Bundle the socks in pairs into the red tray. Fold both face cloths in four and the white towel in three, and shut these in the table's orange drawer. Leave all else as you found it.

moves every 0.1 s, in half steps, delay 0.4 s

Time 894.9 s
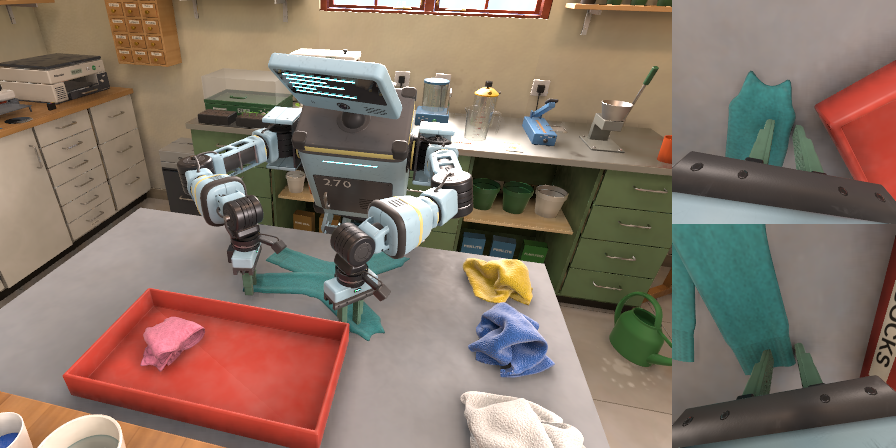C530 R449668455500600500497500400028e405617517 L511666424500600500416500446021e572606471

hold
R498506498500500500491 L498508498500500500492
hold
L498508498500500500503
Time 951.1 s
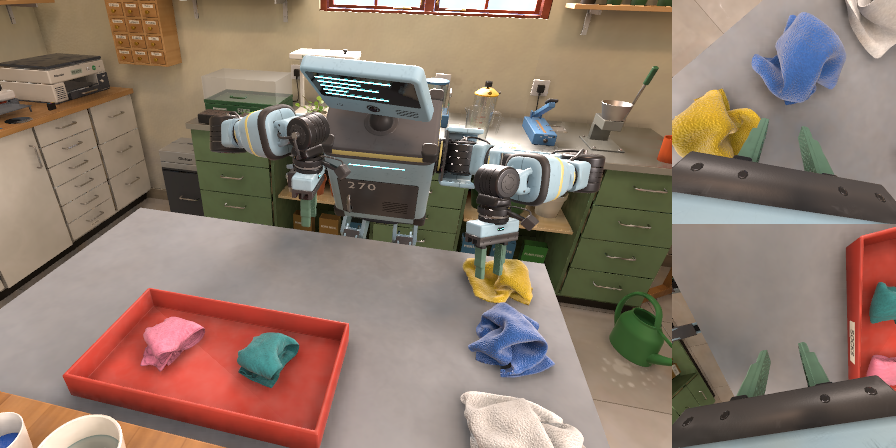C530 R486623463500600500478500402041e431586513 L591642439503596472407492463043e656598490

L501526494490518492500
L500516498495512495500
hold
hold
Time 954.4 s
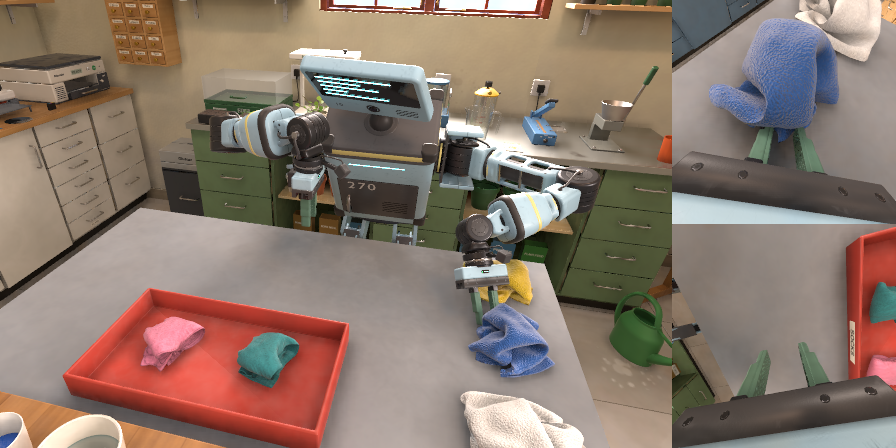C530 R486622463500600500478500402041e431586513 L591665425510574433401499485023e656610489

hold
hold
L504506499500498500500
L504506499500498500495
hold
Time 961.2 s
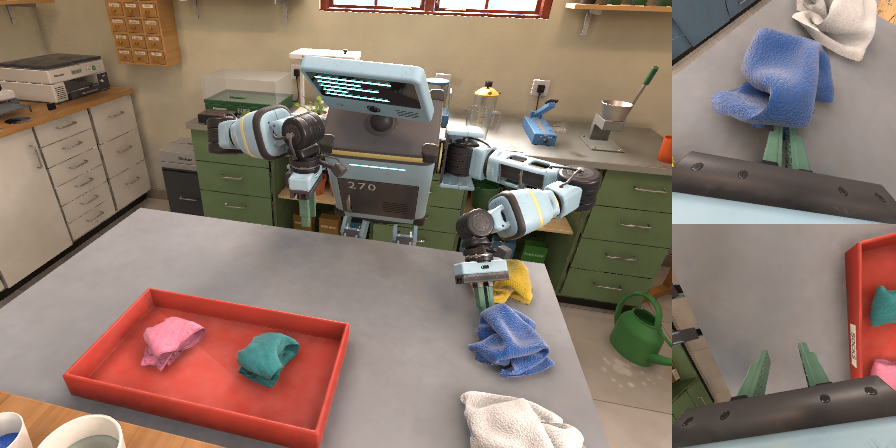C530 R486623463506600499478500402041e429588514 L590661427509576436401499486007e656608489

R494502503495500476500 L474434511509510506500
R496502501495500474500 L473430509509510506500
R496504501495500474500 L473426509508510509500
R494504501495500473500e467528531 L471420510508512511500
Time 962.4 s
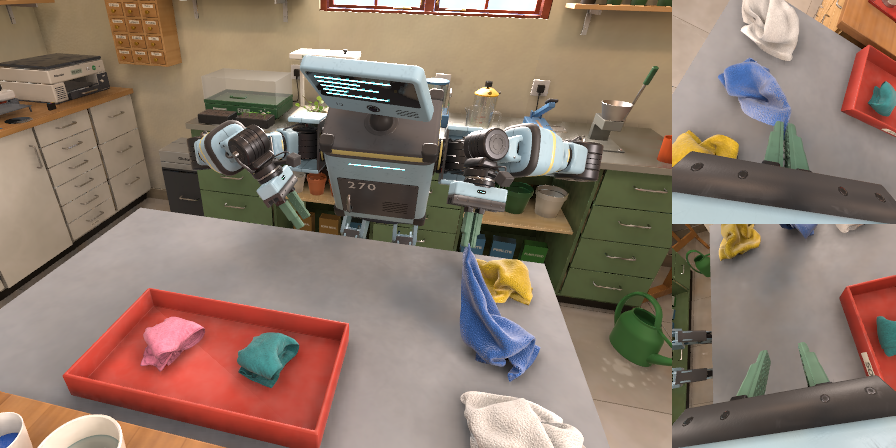C530 R483624464557581487478500403041e410605529 L572616435483586452402484507005e652590489

R500504500495500474504 L465420517503508504500
R500504500495500474500e488526523 L461416520501508504500
R500504502495500474505 L459416522503510504500
R500504500495500474500 L462418524502510502500
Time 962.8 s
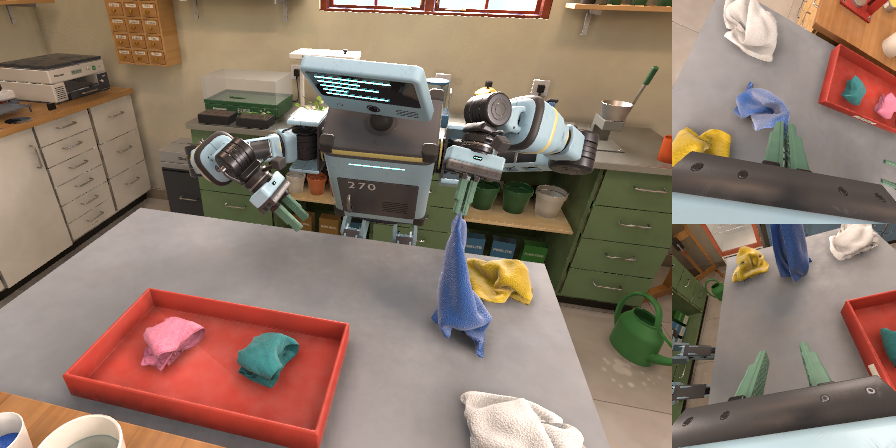C530 R482625464572567484478500402044e406612535 L566598438476587457403480514005e645584487

R500504500493500475504 L462420524500508502500
R500504500493500477500 L464424523500506502500
R500504502496500478504 L466428523501506504500e458456512
R502504500496498480500 L469436520501506504500
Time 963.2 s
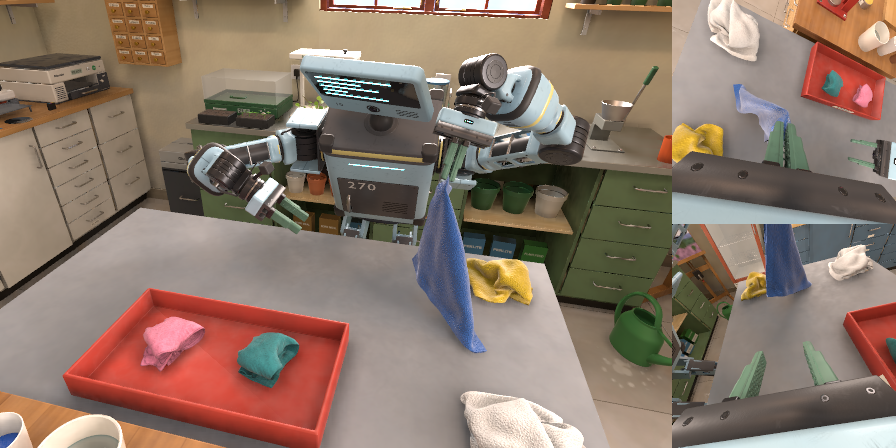C530 R482626464583552481478500402053e403618539 L557581443471587460405477520004e636576485

R502504500497498484500 L474446515500506502500
R500502500498500490500 L485468509
L494490503
hold
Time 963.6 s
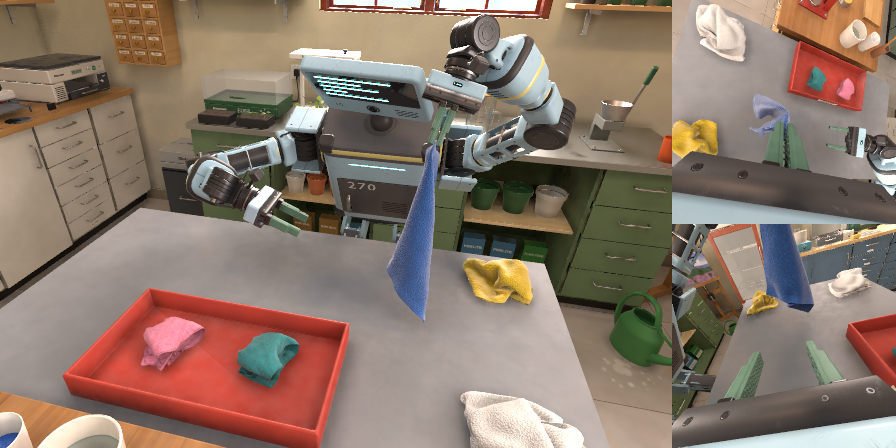C530 R482627464591537479478500402061e402625543 L550565448467587462406475525004e626566486

hold
hold
hold
hold
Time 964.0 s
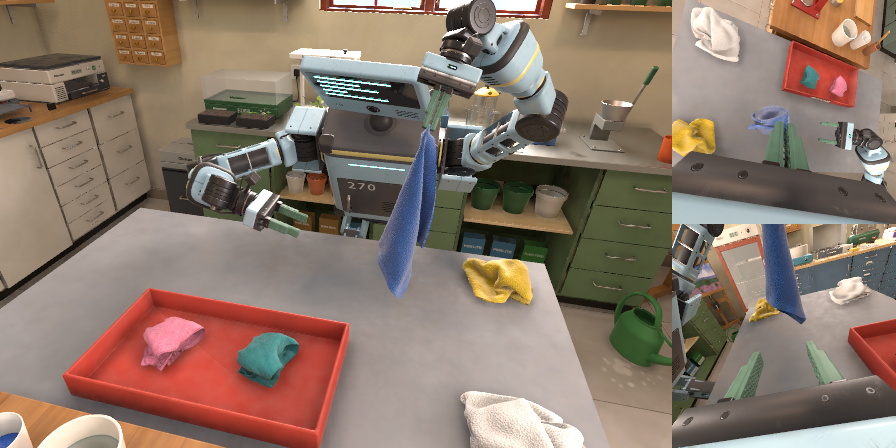C530 R482628464593531479478500402061e402628544 L547559449466587463407475526004e621562487

hold
hold
hold
hold
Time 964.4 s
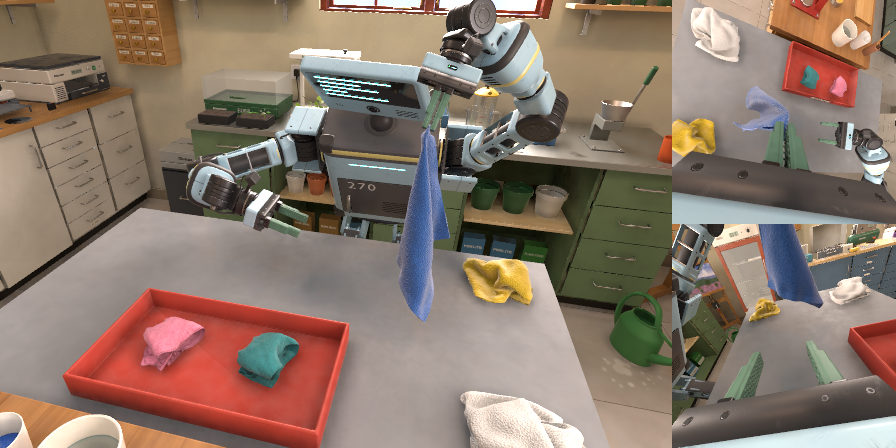C530 R482628464593531479478500402061e402628544 L547559449466587463407475526004e621562487

hold
hold
hold
hold
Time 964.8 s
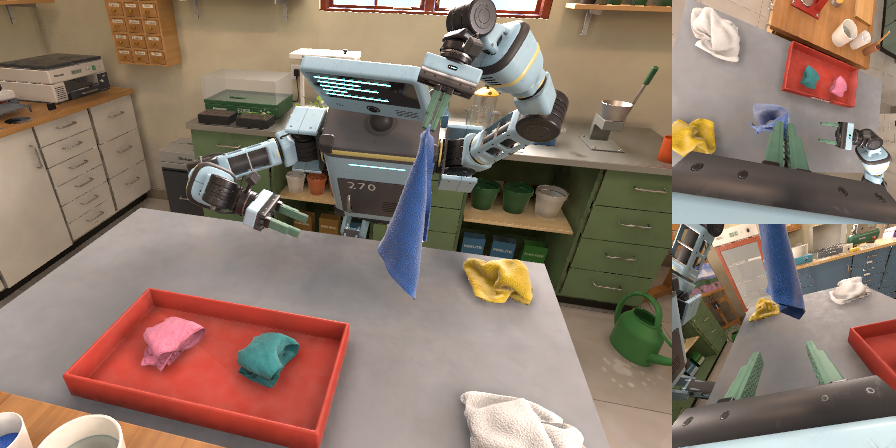C530 R482628464593531479478500402061e402628544 L547559449466587463407475526004e621562487

hold
hold
hold
hold
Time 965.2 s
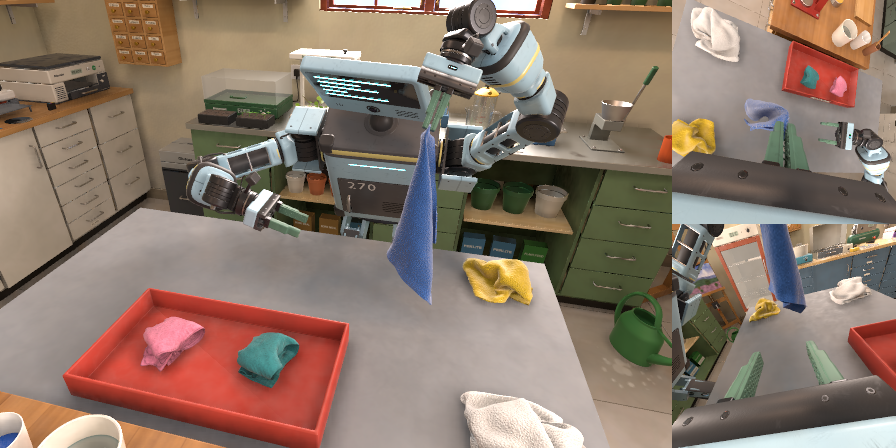C530 R482628464593531479478500402061e402628544 L547559449466587463407475526004e621562487

hold
hold
hold
hold
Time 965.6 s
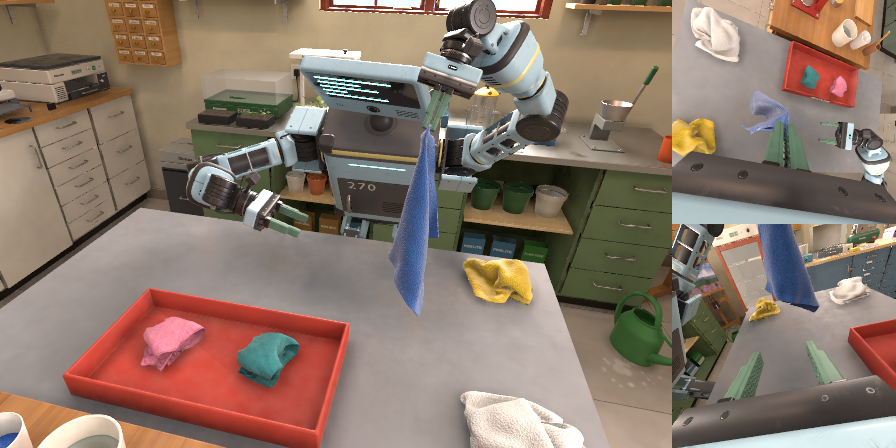C530 R482628464593531479478500402061e402628544 L547559449466587463407475526004e621562487

hold
hold
hold
hold
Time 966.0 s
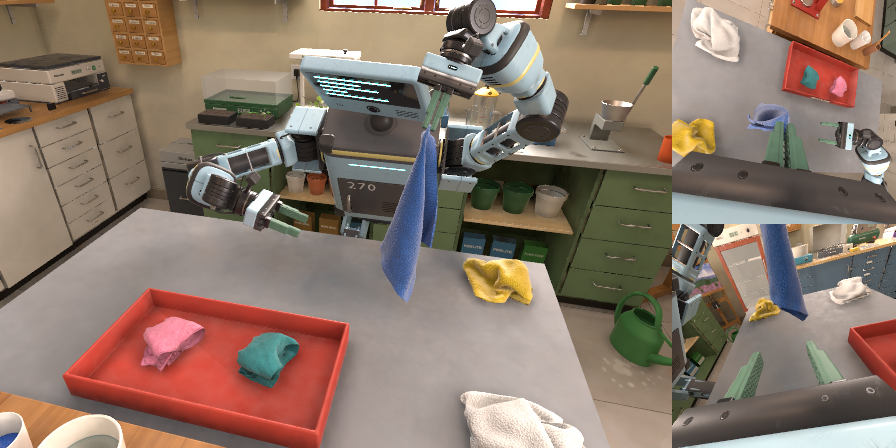C530 R482628464593531479478500402061e402628544 L547559449466587463407475526004e621562487

hold
hold
hold
hold
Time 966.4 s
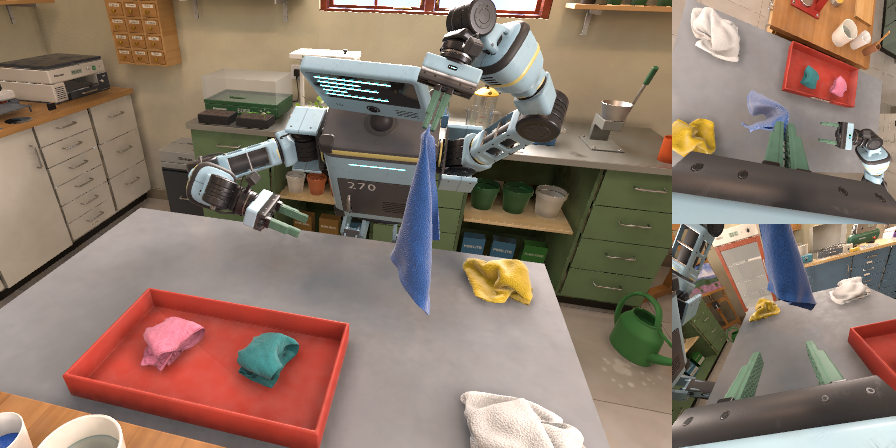C530 R482628464593531479478500402061e402628544 L547559449466587463407475526004e621562487

hold
hold
hold
hold
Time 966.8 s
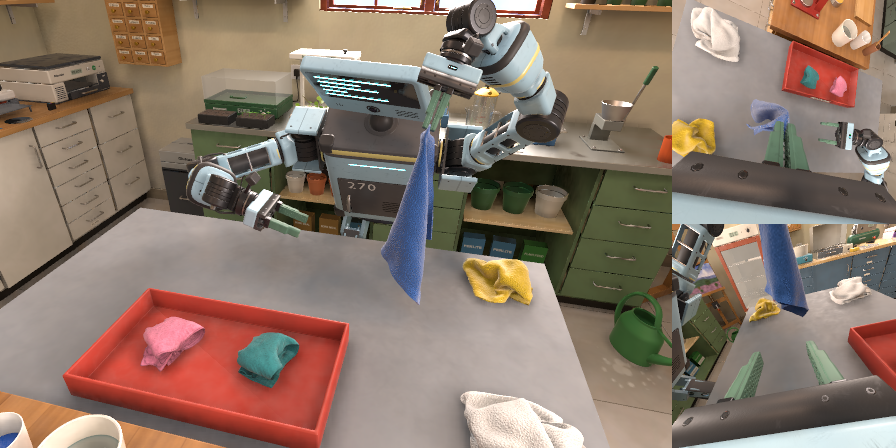C530 R482628464593531479478500402061e402628544 L547559449466587463407475526004e621562487

hold
hold
hold
hold
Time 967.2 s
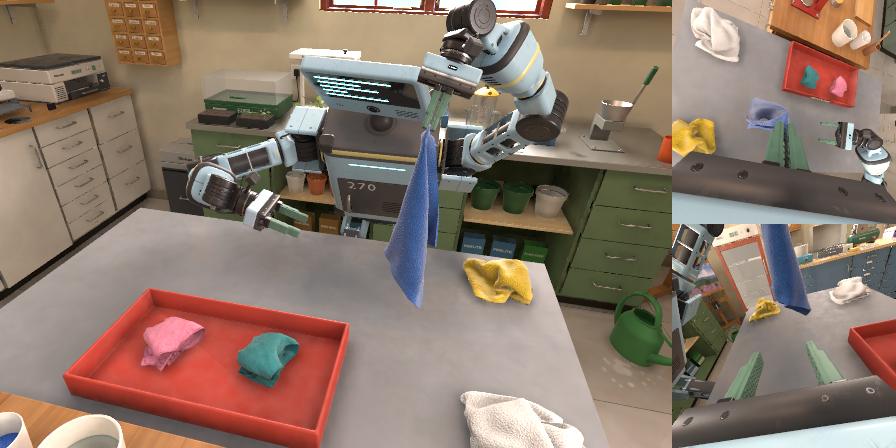C530 R482628464593531479478500402061e402628544 L547559449466587463407475526004e621562487

hold
hold
hold
hold
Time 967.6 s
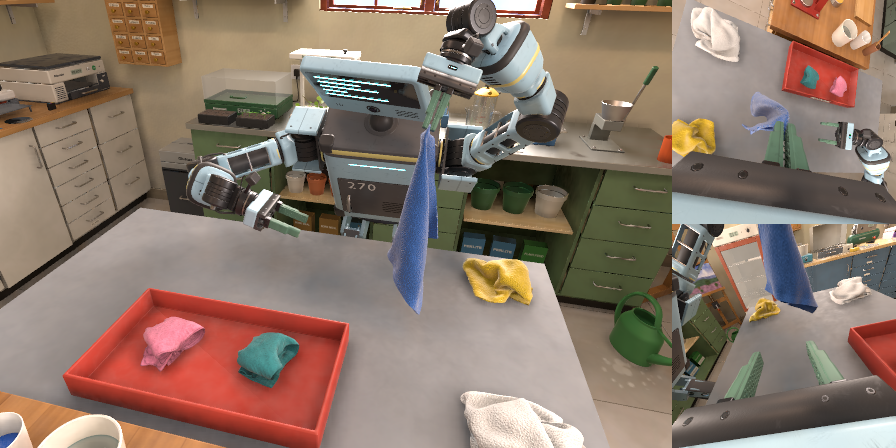C530 R482628464593531479478500402061e402628544 L547559449466587463407475526004e621562487

hold
hold
hold
hold
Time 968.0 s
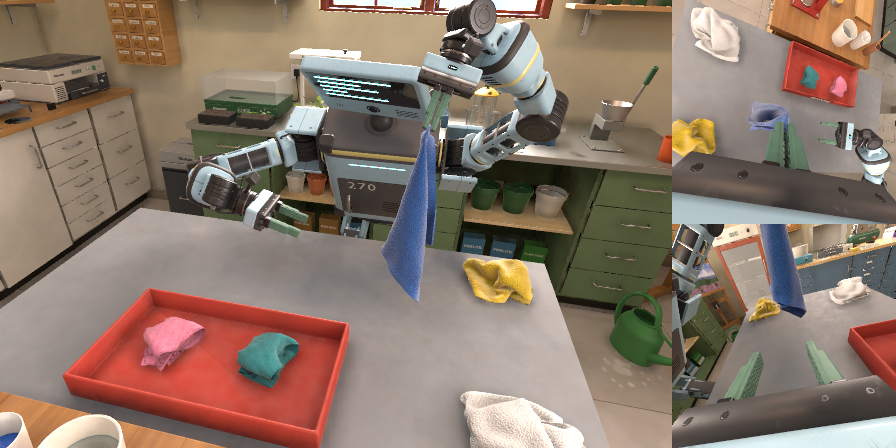C530 R482628464593531479478500402061e402628544 L547559449466587463407475526004e621562487

hold
hold
hold
hold
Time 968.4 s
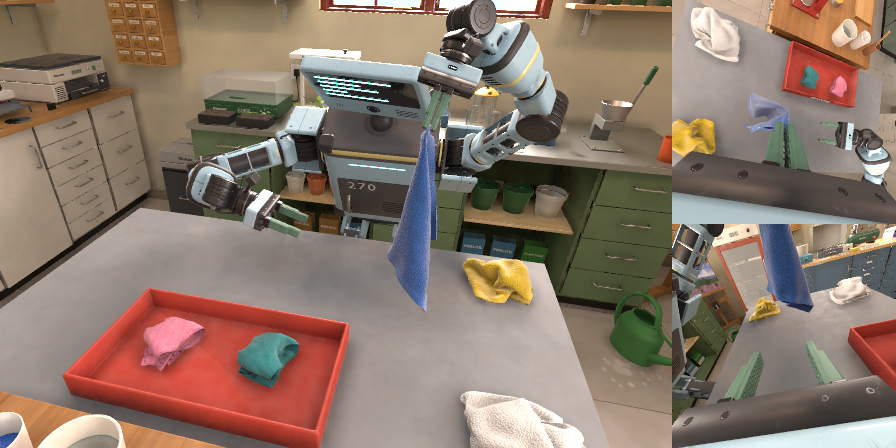C530 R482628464593531479478500402061e402628544 L547559449466587463407475526004e621562487

hold
hold
hold
hold
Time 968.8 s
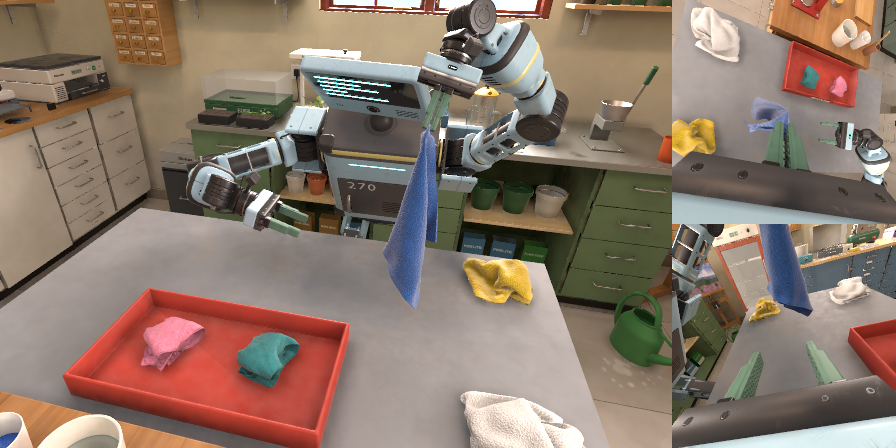C530 R482628464593531479478500402061e402628544 L547559449466587463407475526004e621562487

hold
hold
hold
hold
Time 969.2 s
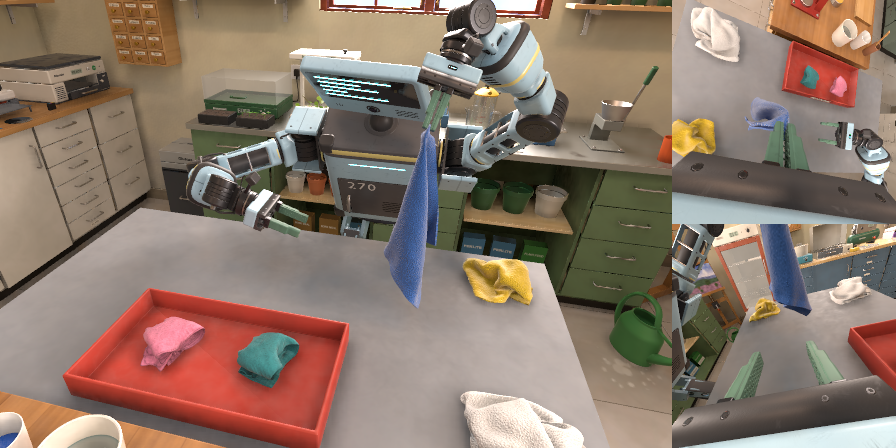C530 R482628464593531479478500402061e402628544 L547559449466587463407475526004e621562487

hold
hold
hold
hold
